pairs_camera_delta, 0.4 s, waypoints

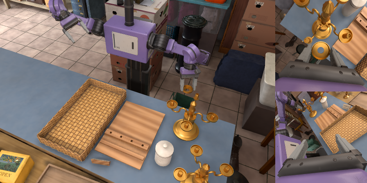R -337 -327 1244, 60 78 16, -73 62 -28, 94. L 289 -20 1216, 2 90 44, -100 5 -5, 60. Base. Camera 1101, 1 -70 -72

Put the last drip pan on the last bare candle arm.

R: position x=+0 y=+0 z=+0 | L: position x=+49 y=+14 z=-9 grip=-10 | base forward=+0 left=+0 turn_left=+0.0
